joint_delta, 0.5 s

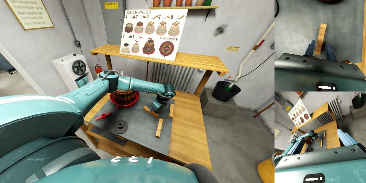R joints 9 66 79 141 120 -95 -130, 236 -302 524, 82 46 -33, 32 -86 -39, 110. L joints 75 24 -94 83 -115 93 140, 508 165 83, 7 33 -94, 98 -19 0, 35. Torso joints 446. Base. Head 32 40. Camera 101 45 584, 65 40 -65, 53 -85 0

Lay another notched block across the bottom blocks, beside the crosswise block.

R500500500500500500500500 L474484488465482474495500 B500500500
